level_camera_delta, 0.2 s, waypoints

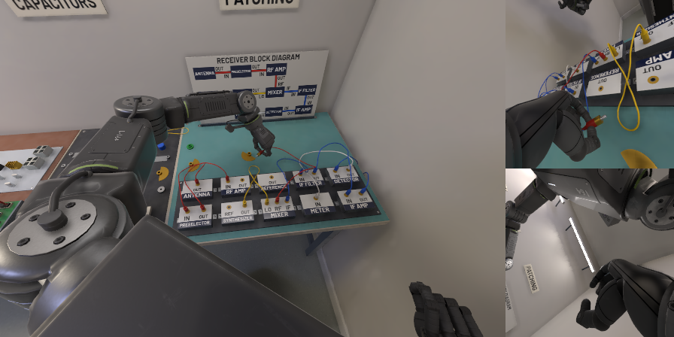R 272 356 34, 7 -8 99, -42 -91 -5, 12, tips 14 22 90, 14 57 91, 5 36 63, -8 34 55, -18 33 50. L 36 526 466, 1 99 11, -77 -6 63, 1, tips 14 -29 89, 16 -47 91, 6 -38 53, -9 -35 47, -18 -35 43. Base. Head 29 53. Camera 1442, 0 80 60, 100 0 0

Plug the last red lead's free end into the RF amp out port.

R499500500t500499500i500500500m500500500r500500499l500500499 L480457487517464484499t502488494i503513492m500500500r500499500l500500500
